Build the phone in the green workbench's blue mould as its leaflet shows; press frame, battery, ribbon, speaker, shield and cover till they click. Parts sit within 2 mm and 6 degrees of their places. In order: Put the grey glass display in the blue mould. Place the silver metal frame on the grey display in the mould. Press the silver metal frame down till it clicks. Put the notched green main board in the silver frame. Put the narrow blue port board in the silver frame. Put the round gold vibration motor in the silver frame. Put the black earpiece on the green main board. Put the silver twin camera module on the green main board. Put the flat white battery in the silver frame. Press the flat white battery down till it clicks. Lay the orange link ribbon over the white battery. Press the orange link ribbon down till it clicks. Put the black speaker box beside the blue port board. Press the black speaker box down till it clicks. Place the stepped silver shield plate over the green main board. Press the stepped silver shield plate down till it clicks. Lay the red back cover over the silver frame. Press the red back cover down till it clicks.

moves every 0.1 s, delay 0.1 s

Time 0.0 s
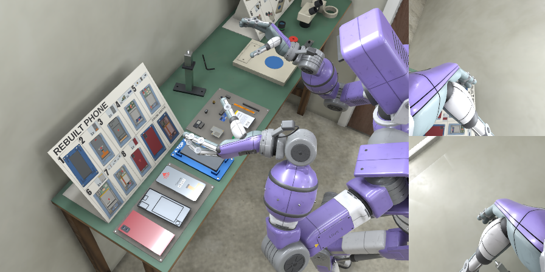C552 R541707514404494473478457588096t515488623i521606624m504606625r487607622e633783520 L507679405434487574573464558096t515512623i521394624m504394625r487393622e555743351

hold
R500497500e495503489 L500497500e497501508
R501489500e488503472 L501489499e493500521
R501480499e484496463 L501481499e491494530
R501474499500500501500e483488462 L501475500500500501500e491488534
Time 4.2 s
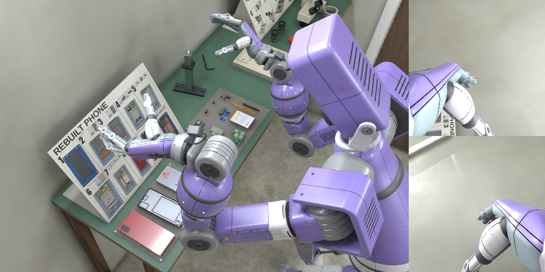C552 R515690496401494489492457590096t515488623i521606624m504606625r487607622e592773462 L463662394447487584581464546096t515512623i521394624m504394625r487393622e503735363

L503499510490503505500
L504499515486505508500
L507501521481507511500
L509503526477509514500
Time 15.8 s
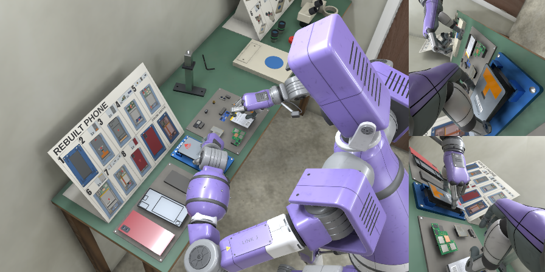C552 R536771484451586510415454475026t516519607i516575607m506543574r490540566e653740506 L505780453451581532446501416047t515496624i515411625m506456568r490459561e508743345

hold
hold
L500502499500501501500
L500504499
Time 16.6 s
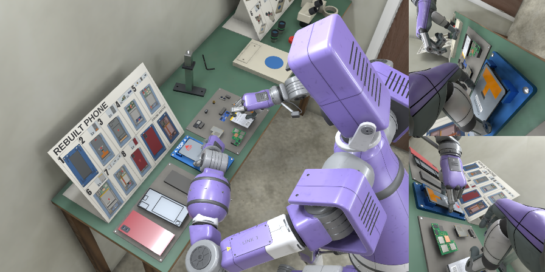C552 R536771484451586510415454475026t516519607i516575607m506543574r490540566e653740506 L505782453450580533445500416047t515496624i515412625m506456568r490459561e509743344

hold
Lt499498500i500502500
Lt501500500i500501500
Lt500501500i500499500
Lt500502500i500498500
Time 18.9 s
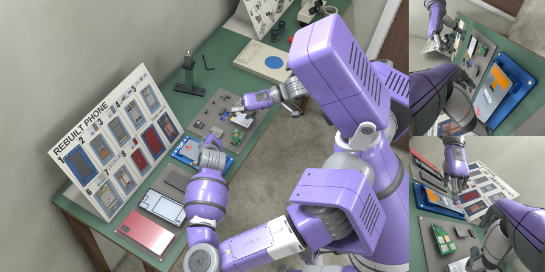C552 R536771484451586510415454475026t516519607i516575607m506543574r490540566e653740506 L501774445450580533446500416056t515501624i515405625m506456574r490460566e507736336

L476495455499498498500
L474495453
L475497453500498499500
L474499453499498499500
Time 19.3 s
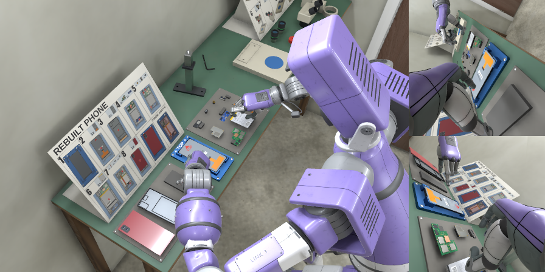C552 R536771484451586510415454475026t516519607i516575607m506543574r490540566e653740506 L491772427451581531448501415056t515502624i515404625m506456574r490460566e510729322

L476500455499498498500
L477500458
L481502464500499499500
L485504472499499499500
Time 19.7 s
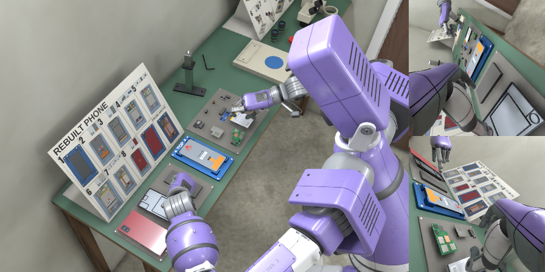C552 R536771484451586510415454475026t516519607i516575607m506543574r490540566e653740506 L481772408451582529450501413056t515502624i515404625m506456574r490460566e518720308

L491503485
hold
hold
L500500500
hold
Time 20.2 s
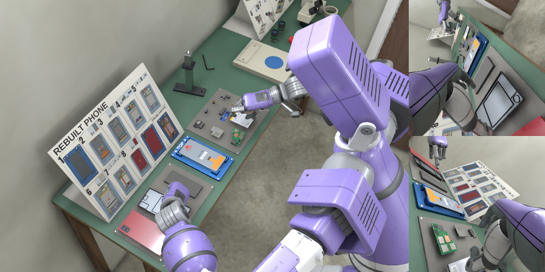C552 R536771484451586510415454475026t516519607i516575607m506543574r490540566e653740506 L478773402452583528451501413056t515502624i515404625m506456574r490460566e520717305

L499501500
L497506502
L494512503500499500500
L493517503
L495519503
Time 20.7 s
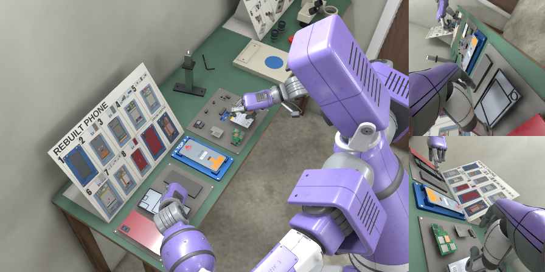C552 R536771484451586510415454475026t516519607i516575607m506543574r490540566e653740506 L476776403452583528451501413056t515502624i515404625m506456574r490460566e519719306

L498516502
L499512501
L500507500
hold
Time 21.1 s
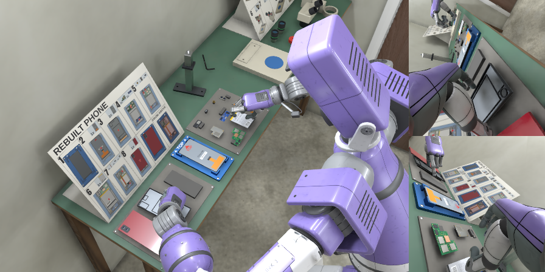C552 R536771484451586510415454475026t516519607i516575607m506543574r490540566e653740506 L475783404452583528451501413056t515502624i515404625m506456574r490460566e518722308

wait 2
Lt500494500i500506500
hold
Lt500494500i500506500
Lt500494500i500506500
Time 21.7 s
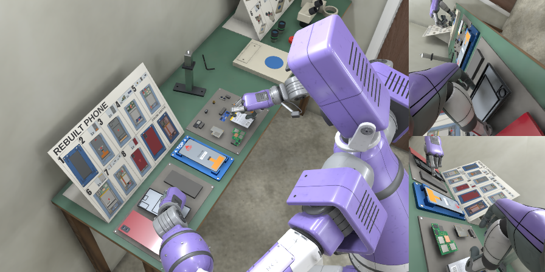C552 R536771484451586510415454475026t516519607i516575607m506543574r490540566e653740506 L475783404452583528451501413050t515497624i515409625m506456574r490460566e518722308

Lt500499500i500501500
Lt500495501i500505501m500500499r500500499
Lm500500497r500500498
Lt500494500i500506500r500500497
Lm500500497r500500497
Lm500500497
Lr500499498
L500499500
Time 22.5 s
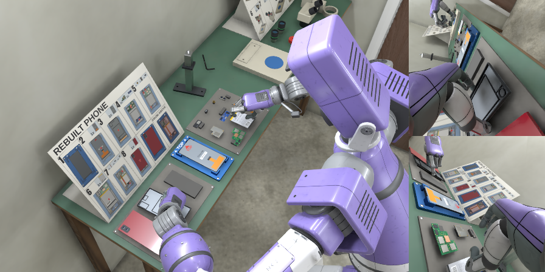C552 R536771484451586510415454475026t516519607i516575607m506543574r490540566e653740506 L475783404452583528451501413047t515495624i515411625m506456569r490460562e518722308

L500496500
L500492501
L501488502
L506486510e497495502
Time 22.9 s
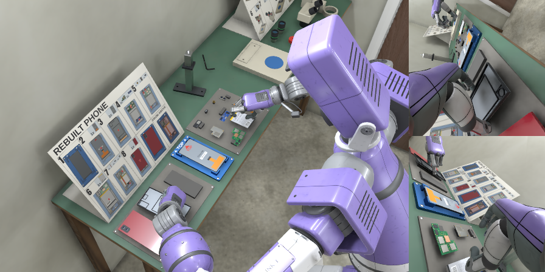C552 R536771484451586510415454475026t516519607i516575607m506543574r490540566e653740506 L476780404452583528451501413046t515495624i515411625m506456568r490459561e518721308

L514486522500501500500e492498509
L521490534
L525494542500502500500
L527496547
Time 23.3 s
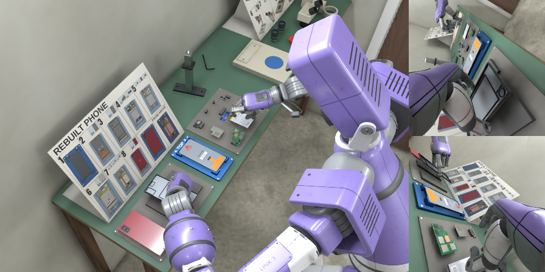C552 R536771484451586510415454475026t516519607i516575607m506543574r490540566e653740506 L484775417452583529450501413046t515495624i515411625m506456568r490459561e514724314

L529498547500502500500
L529499546
L529500547501502500500
L527502544
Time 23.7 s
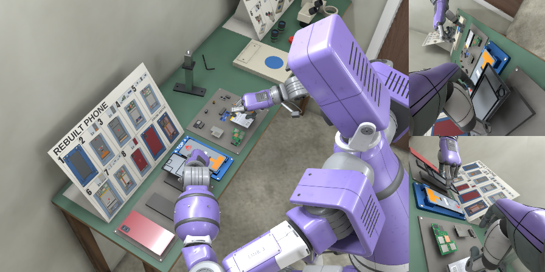C552 R536771484451586510415454475026t516519607i516575607m506543574r490540566e653740506 L496775438453583530448501415046t515495624i515411625m506456568r490459561e508733331

L524504540500501500500
L520506533500501500500
L513510521
L507510510
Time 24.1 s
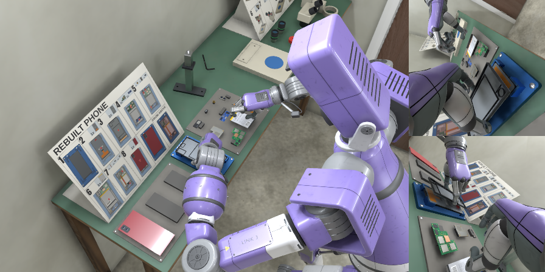C552 R536771484451586510415454475026t516519607i516575607m506543574r490540566e653740506 L504777451453583531447501415046t515495624i515411625m506456568r490459561e506739343

L502505503
hold
hold
L500503499501501501500
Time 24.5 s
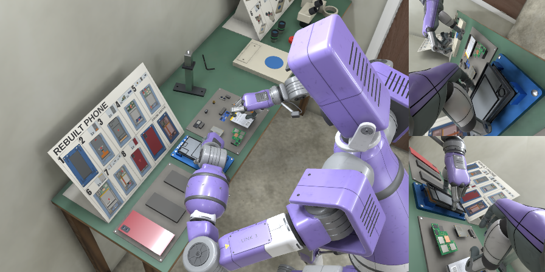C552 R536771484451586510415454475026t516519607i516575607m506543574r490540566e653740506 L505779453453583531447501415046t515495624i515411625m506456568r490459561e507741345

L500506499
hold
L500501500
hold
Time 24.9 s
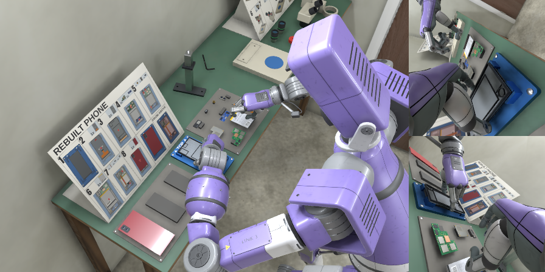C552 R536771484451586510415454475026t516519607i516575607m506543574r490540566e653740506 L505781453453582532446501416046t515495624i515411625m506456568r490459561e507742345

hold
Lt500497500i501503500
Lt501500500i500501500
Lt500501500i500499500
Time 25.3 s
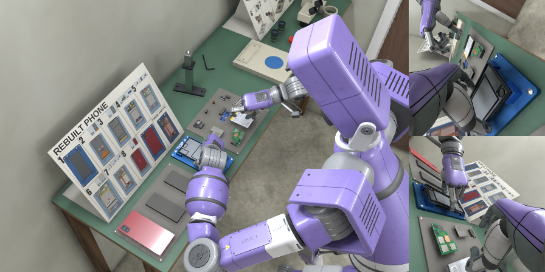C552 R536771484451586510415454475026t516519607i516575607m506543574r490540566e653740506 L505781453453582532446501416047t515496624i515411625m506456568r490459561e507742345

Lt500502500i500498500
Lt500502500i500497500
Lt500503500i500497500
Lt500504500i500496500m500500502r500500502
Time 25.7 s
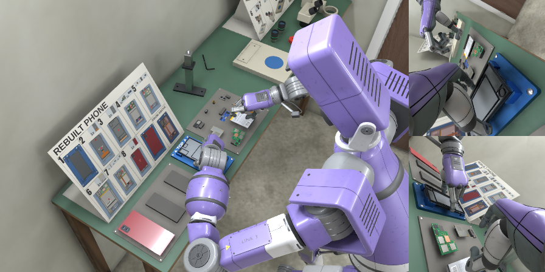C552 R536771484451586510415454475026t516519607i516575607m506543574r490540566e653740506 L505781453453582532446501416052t515499624i515407625m506456568r490459561e507742345

Lm500500504r500501503
Lm500500504r500501504
Lm500500503
L500499500m500500502r500500502
L500496500
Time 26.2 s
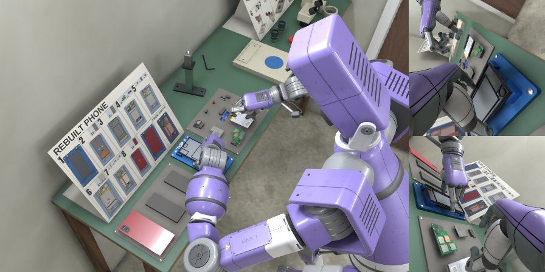C552 R536771484451586510415454475026t516519607i516575607m506543574r490540566e653740506 L505781453453582532446501416055t515501624i515405625m506456573r490460565e507742345

L500493500m500500501r500500501
L500491500
L500493500
L500497500
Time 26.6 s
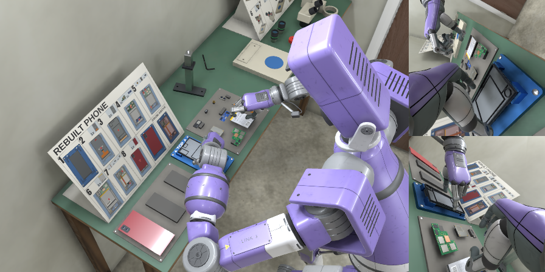C552 R536771484451586510415454475026t516519607i516575607m506543574r490540566e653740506 L505777453452582532446501416055t515501624i515405625m506456574r490460566e507740345

hold
hold
L500499502497489495500e499501508
L499499503495479490500
L499498504495475489500
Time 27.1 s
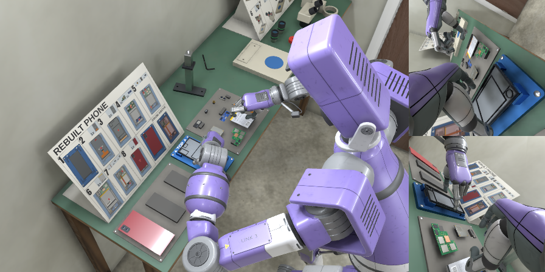C552 R536770484451586510415454475026t516519607i516575607m506543574r490540566e653740506 L505777453454585524455502410055t515501624i515405625m506456574r490460566e507741348

L499499503496474488500
L498499502497475487500
L497499502498475487500
L497499502500475487500
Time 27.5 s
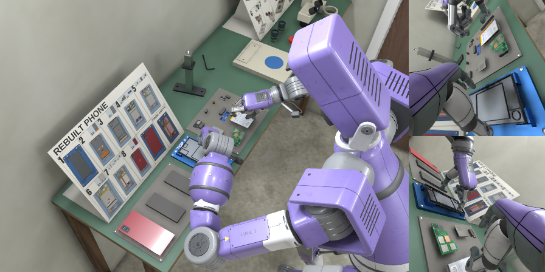C552 R536771484451586510415454475026t516519607i516575607m506543574r490540566e653740506 L505777453466594504492501400055t515501624i515405625m506456574r490460566e508745356

L497499502501475486500
L498499501502475486500
L498499500504475487500
L497499500505475489500
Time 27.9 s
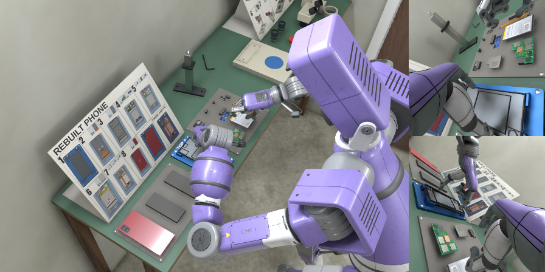C552 R536771484451586510415454475026t516519607i516575607m506543574r490540566e653740506 L505777454487599496531501405055t515501624i515405625m506456574r490460566e510749360

L497500499505476490500e505507503
L499504500503486494500
L500507500501495498500
L500507500
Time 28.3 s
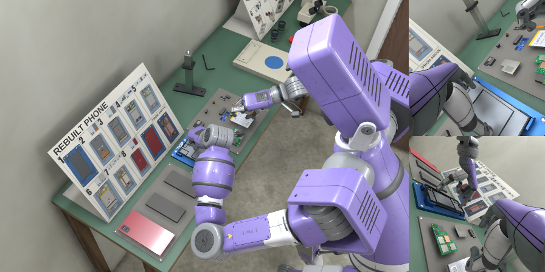C552 R536771484451586510415454475026t516519607i516575607m506543574r490540566e653740506 L504778454500600500555500417055t515501624i515405625m506456574r490460566e512751361

L500506500
L500508500
L500509500
L501512499
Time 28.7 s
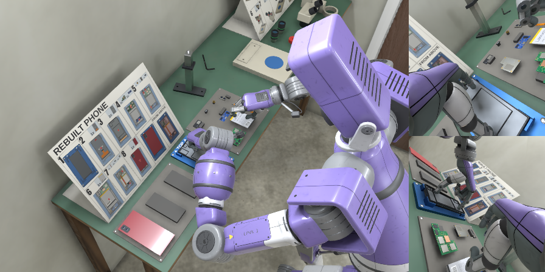C552 R537770484451586510415454475026t516519607i516575607m506543574r490540566e653740506 L504779454499600501556501417056t515502624i515406625m506456574r490460566e513752361

L501515499t500499501
Lt500498501
Li501498501
L501509498
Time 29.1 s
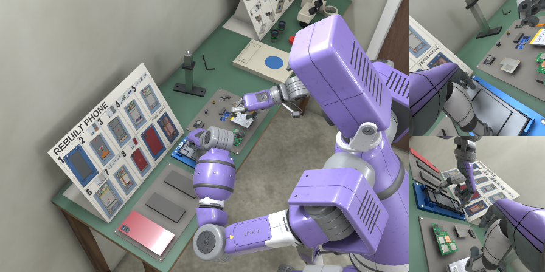C552 R537771484451586510415454475026t516519607i516575607m506543574r490540566e653740506 L504780454500600501556501417057t514503624i515406625m506456574r490460566e513752361

R499500500 L501503497t501497501
L500497498i501500500
L499491499t501491501i501509501m500500499r500500499
L498486497t501481500i501520501m500500497r500500497
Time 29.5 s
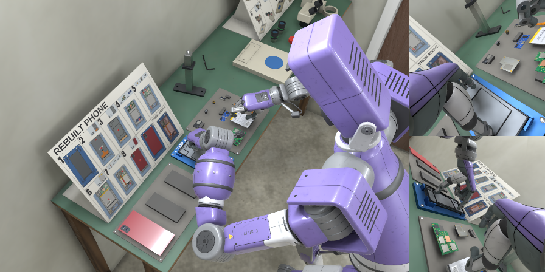C552 R536771484451586510415454475026t516519607i516575607m506543574r490540566e653740506 L504779453500600500556500417054t515500625i515405626m506456574r490460566e512752361

L497487494t501470498i501530499
L497491495t499509499i499492499m500500501r500500501
L499497499
hold
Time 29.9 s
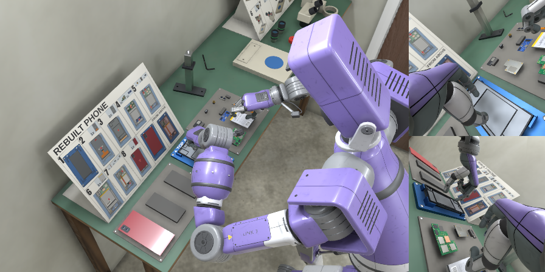C552 R536770484451586510415454475026t516519607i516575607m506543574r490540566e653740506 L503774452499600500556501417023t516479625i516427627m506456572r490460564e511750360

Lm500500501
L499500499501501500500
L496496493503505503500
L491492485505509506500
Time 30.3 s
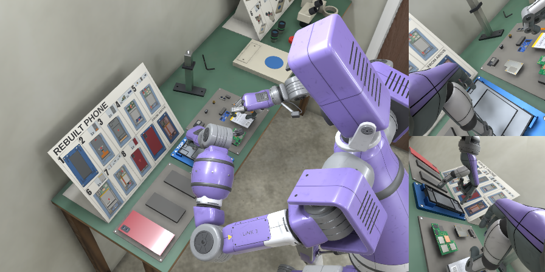C552 R536771484451586510415454475026t516519607i516575607m506543574r490540566e653740506 L503774452499600501555501417055t515501625i515406626m506456574r490460566e511750360

L486493476507513508500
R500500499500502498500 L482497470509517510500
R498503493497510493500 L479500467510519511500e506483438
R497505487493520489500 L479501466510519511500e509477440
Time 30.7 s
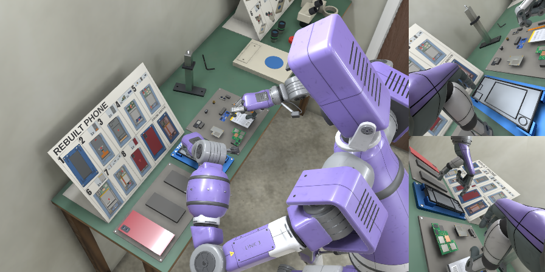C552 R536771484453588511413456478026t516519607i516575607m506543574r490540566e651744505 L496771441487598514533518407055t515501625i515406626m506456574r490460566e512745335

R497505484491525487500 L479502465511519511500e511473445
R497504484491525487500 L480503467511518511500e511470454
R497504486491523487500 L481503471509516510500e509473466
R497504488492521488500 L483501476508514509500
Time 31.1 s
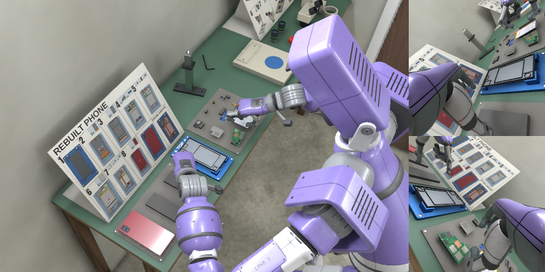C552 R536773477474596511405473515026t516519607i516575607m506543574r490540566e635761496 L487772427477591534503535407055t515501625i515406626m506456574r490460566e516733315

R498507488493520488500 L486501480507511507500
R498509488492522488500 L488501483506509506500
R497508490493520489500 L491501487504508505500
R498504494496512493500
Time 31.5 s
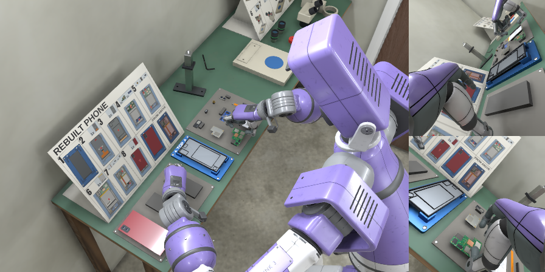C552 R536777472493600503412493547026t516519607i516575607m506543574r490540566e618768487 L480772419474585546484543411055t515501625i515406626m506456574r490460566e520731310

R500501498 L500500499
hold
hold
hold
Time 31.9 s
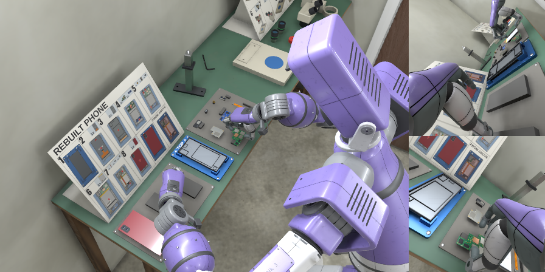C552 R536777471498600501415497553026t516519607i516575607m506543574r490540566e616769486 L480772418474584547482544412055t515501625i515406626m506456574r490460566e520731310

R500509505500497500500
R500518510500495500500
R500521508
R500518503500498500500
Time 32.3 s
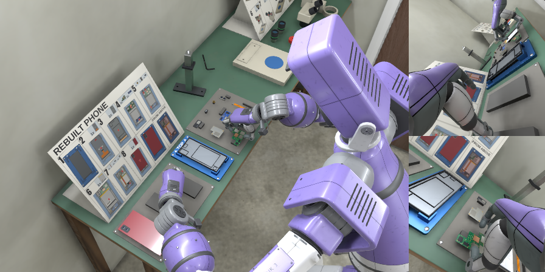C552 R536782474498600502413497549026t516519607i516575607m506543574r490540566e621769487 L480772418474584547482544412055t515501625i515406626m506456574r490460566e520731310

R500511500
hold
hold
hold
